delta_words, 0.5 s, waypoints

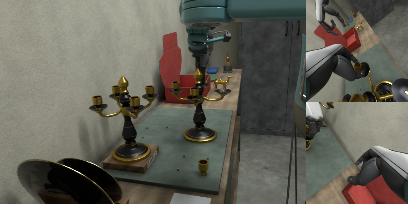R 196 145 1110, 0 100 0, -100 0 1, 28, tips 15 17 124, 15 76 125, 6 44 74. L 158 207 901, 0 100 -1, -10 -1 -100, 10, tips 16 -29 124, 16 -65 125, 7 -44 67. Camera 408, -2 30 95, 100 8 0

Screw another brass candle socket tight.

R right 0t500500500i500501500m500500500 L left 1 cw 52 close 10t500490497i502513496m500500496
